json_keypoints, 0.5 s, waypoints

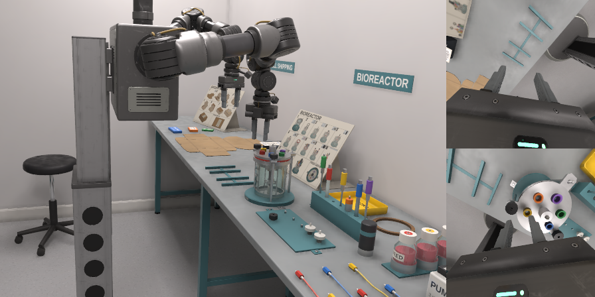R 484 35 227, 0 0 -100, 73 -69 0, 33. L 454 308 307, 0 0 -100, -92 -39 0, 60. Base. Camera -116 -1385 552, 30 92 -24, 95 -30 5
{"right": {"points": [484.3, 34.9, 346.9, 465.1, 52.9, 226.9, 503.7, 16.4, 227.0]}, "left": {"points": [454.5, 308.5, 427.3, 417.6, 292.5, 307.4, 491.2, 323.7, 307.2]}, "base": [0.0, 0.0, 0.000]}

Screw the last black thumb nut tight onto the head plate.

{"right": {"points": [462.8, -101.0, 347.2, 435.4, -110.6, 227.3, 489.5, -92.3, 227.0]}, "left": {"points": [454.9, 306.6, 427.6, 418.0, 290.9, 307.7, 491.6, 322.0, 307.6]}, "base": [0.1, 0.0, 0.000]}
